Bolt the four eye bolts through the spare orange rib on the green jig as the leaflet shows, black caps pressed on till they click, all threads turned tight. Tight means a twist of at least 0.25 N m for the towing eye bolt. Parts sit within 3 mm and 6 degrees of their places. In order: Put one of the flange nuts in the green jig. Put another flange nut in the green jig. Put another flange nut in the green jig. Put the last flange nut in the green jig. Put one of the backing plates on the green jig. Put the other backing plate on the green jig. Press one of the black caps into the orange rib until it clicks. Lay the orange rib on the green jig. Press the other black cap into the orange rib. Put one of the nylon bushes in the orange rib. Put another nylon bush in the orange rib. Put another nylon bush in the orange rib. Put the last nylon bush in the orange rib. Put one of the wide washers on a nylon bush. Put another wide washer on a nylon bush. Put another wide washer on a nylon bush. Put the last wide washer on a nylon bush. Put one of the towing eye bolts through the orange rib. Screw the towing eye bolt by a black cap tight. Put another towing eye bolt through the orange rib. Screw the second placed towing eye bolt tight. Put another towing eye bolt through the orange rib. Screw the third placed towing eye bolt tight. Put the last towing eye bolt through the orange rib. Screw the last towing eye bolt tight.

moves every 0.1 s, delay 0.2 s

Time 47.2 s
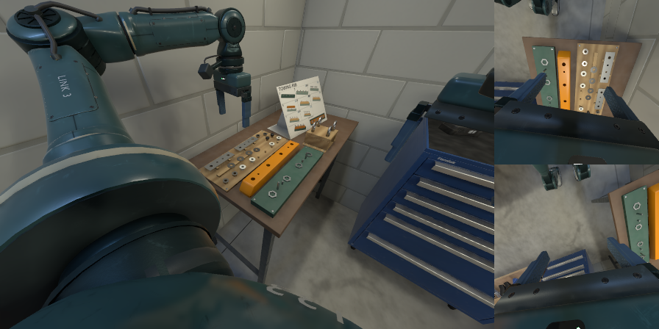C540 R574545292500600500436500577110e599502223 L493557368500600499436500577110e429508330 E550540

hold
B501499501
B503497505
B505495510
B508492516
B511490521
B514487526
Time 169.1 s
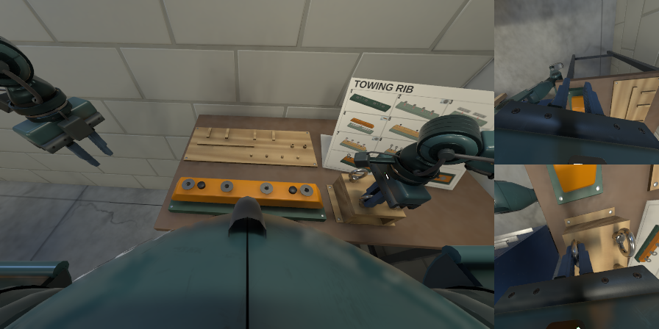C552 R581596294499600500507500600009e637535245 L415580312500600499540501592026e371535253 E500552

R486452502500498500500
R472461504500497500500
R459473505499495500500
R451482506500494500500e478462546
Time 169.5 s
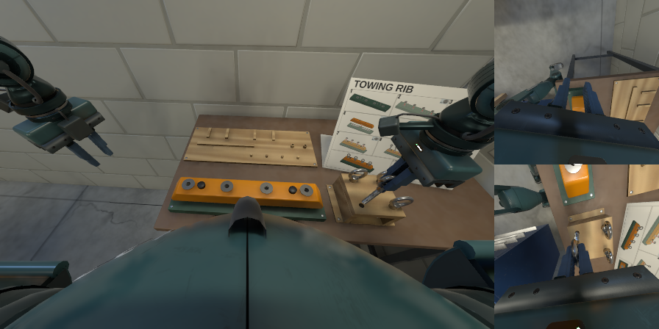C552 R577576295499600500505500600009e635528251 L415580312500600499540501592026e371535253 E500552

R447489506500494500500e471462548
R445491506500494500500e465466548
R444493506500494501500e460472546
R443495507500494501500e456475543
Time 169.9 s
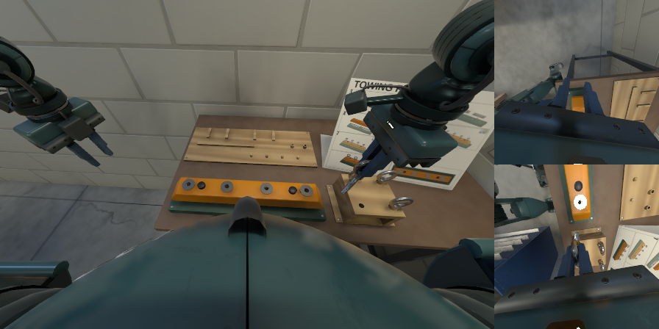C552 R557569297501600500497500600009e624513271 L415580312500600499540501592026e371536253 E500552

R444496506500494501500e453479539
R445497506500494501500e451483535
R444498507500494501500e449487532
R443499507500493501500e447491528
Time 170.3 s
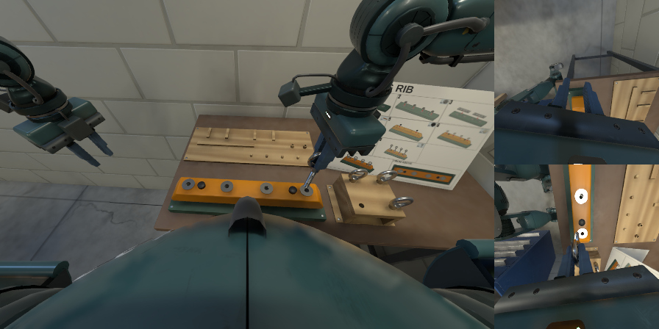C552 R536566299501600499489501599009e609505285 L415580312500600499540501592026e371535253 E500552

R444500507500493501500e446494523
R444500507501494501500
R444501507501494501500
R444502507500494501500
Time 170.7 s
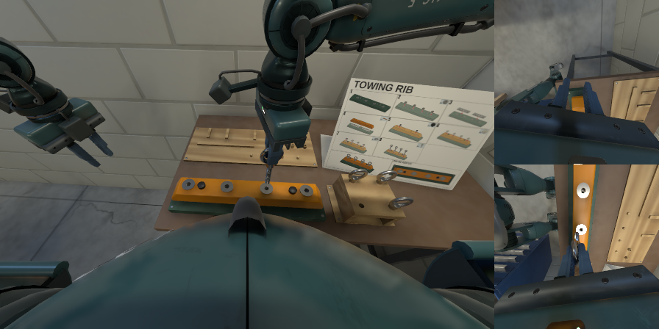C552 R513566302501600499479501598009e587500297 L415580312500600499540501592026e371535253 E500552

R445504507500494501500
R444505507501494501500
R446508508501494500500
R448510507500494500500e448511498
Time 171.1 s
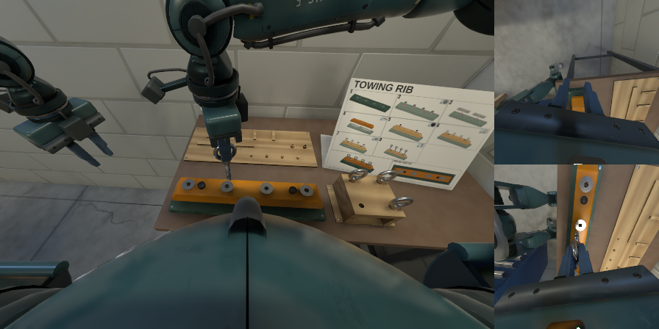C552 R487567304501600499470501595009e558503303 L415580312500600499540501592026e371535253 E500552

R455514507500495501500
R464516506501496501500
R478517504501497501500
R490515503
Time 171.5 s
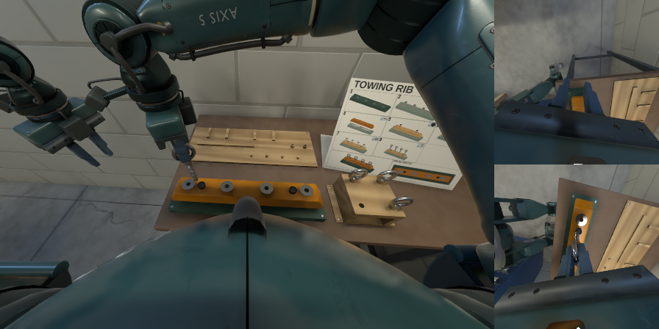C552 R466572307501600499462502593009e539508302 L415580312500600499540501592026e371535253 E500552

R498510502
hold
hold
hold
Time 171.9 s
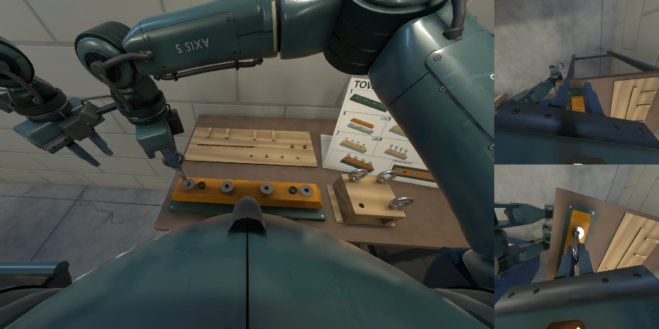C552 R462577308500600499460501592009e536511302 L415580312500600499540501592026e371535253 E500552

R500503502
R500506502
R500507501
R500506500
R500505500
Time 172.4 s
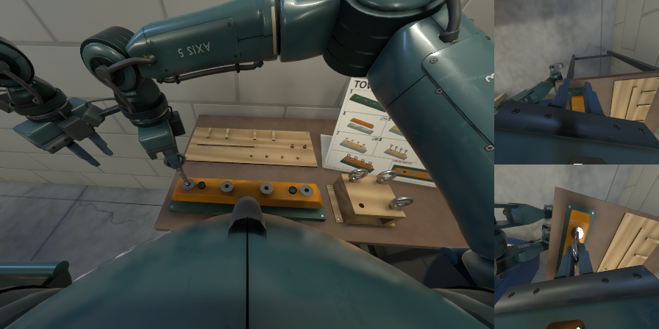C552 R462578308500600499461501592009e536512303 L415580312500600499540501592026e371535253 E500552

R501505500
hold
hold
hold
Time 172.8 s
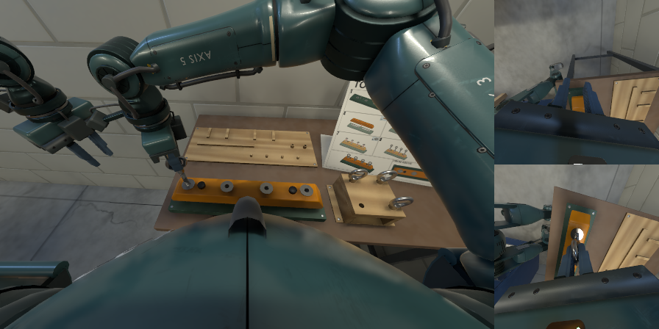C552 R462581308500600500460500592009e536513303 L415580312500600499540501592026e371535253 E500552

R500510501
R500521501
R500527500
R500525500
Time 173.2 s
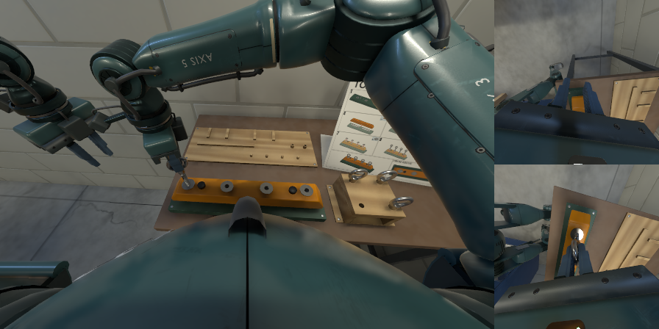C552 R462584309500600500461500592009e535515304 L415580312500600499540501592026e371535253 E500552

R499519499
R500512500
R500506500
R500503500500504500500
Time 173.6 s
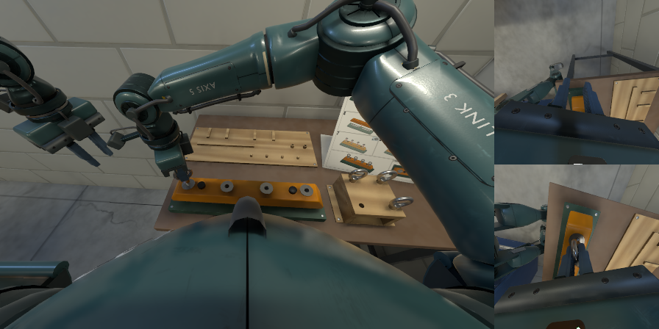C552 R462593309500600500461500592009e534519305 L415580312500600499540501592026e371535253 E500552

R500501500500523500500
R500501500500545500500
R500501500500555500500e496488495
R500501500500553500500
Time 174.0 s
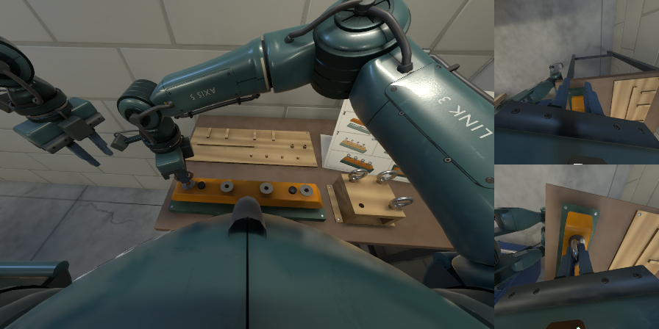C552 R462594309500600500473500596009e534519304 L415580312500600499540501592026e371535253 E500552

R500501500500534500500
hold
R500501500500502500500
hold
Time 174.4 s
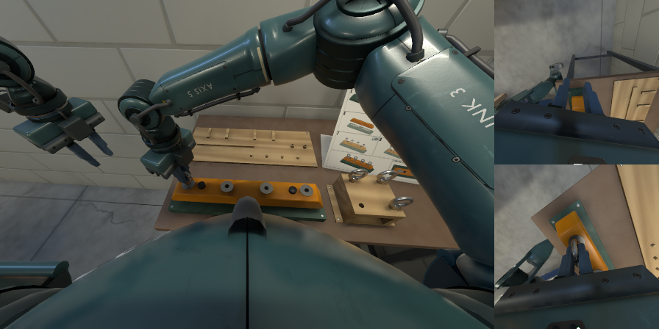C552 R462594309500600500541500591009e533515303 L415580312500600499540501592026e371535253 E500552

R500501500500500500515
hold
R500499500
hold
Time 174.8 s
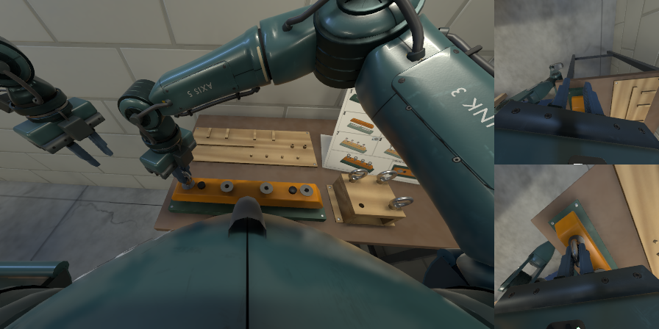C552 R462594309500600500543500590020e533515303 L415580312500600499540501592026e371535253 E500552

R500498500
R500492500
R500484500
R500476500
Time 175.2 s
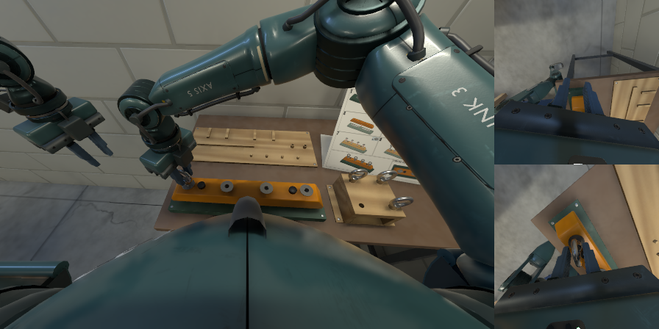C552 R462594309500600500543500591024e533515303 L415580312500600499540501592026e371535253 E500552

R502472501
R515471502500499500500
R530475501500497500500 L502500500
R544483502500496500500 L513500499
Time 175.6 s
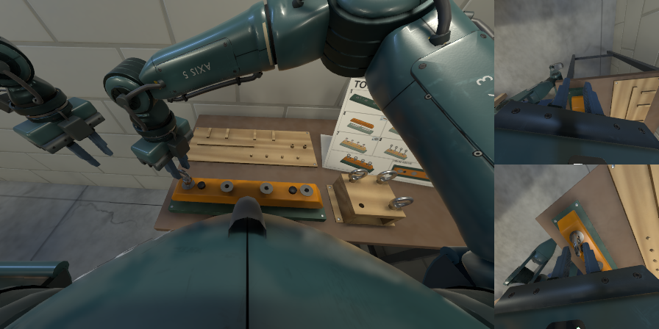C552 R463584309500600500542500591024e537509302 L415580312500600499540501592026e371535253 E500552

R550492503500495500500 L527500497
R554498504500495499500 L542500496500501500500
R554501503499495499500e549493499 L551499496
R555503502499496499500 L556499495500501500500
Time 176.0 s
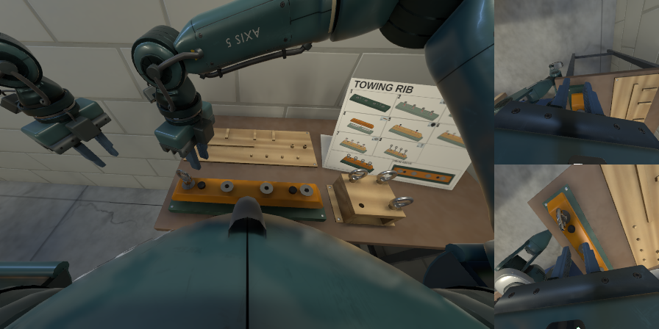C552 R479577310499600500537500593024e552504303 L420580312500600499540501592026e372535256 E500552

R554503503500496500500 L556498494499502500500
R553504503500495500500 L556500494
R553505503500495499500 L554504495500501500500e528493542
R554505502499495499500 L543515496
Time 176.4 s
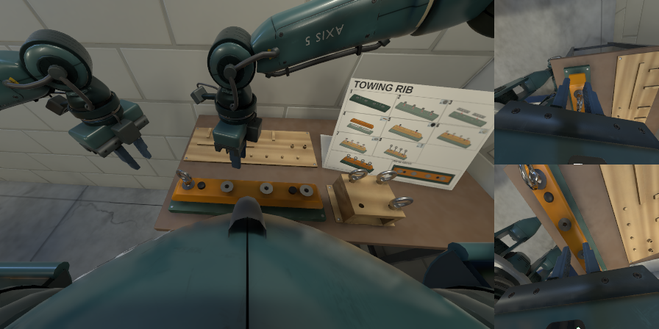C552 R502578310500600500531500595024e573502302 L443580310499600499542501591026e378534272 E500552

R554505503500496499500 L528525497
R553505503500496500500e548508477 L514530498
R553505503500495500500e547509473 L504528500500501499500
R553505502500495499500e543512472 L500521500
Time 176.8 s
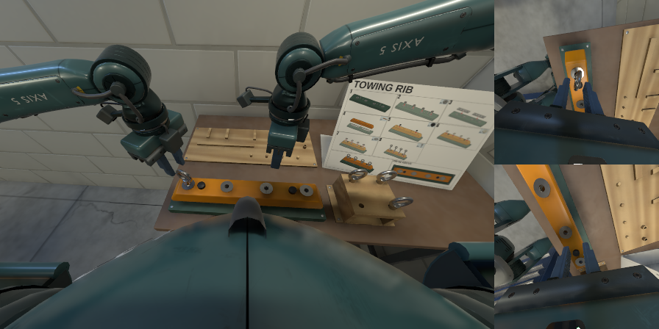C552 R527581312500600500524500597024e600506293 L461587308499600499542502591026e390535288 E500552

R553506502500495499500e541515470 L500514500500500500474
R553505503500496499500e538516467 L500507500
R553505503500496499500e535518465
R552504503500495500500e531519464
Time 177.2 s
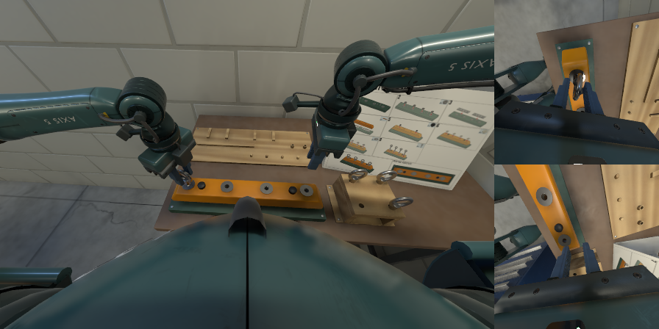C552 R547583313499600500517500599024e614511283 L462595307499600498543502590024e390538288 E500552

R551503503500495500500e527518464
R546503502500496499500
R538502502500497499500
R527501501
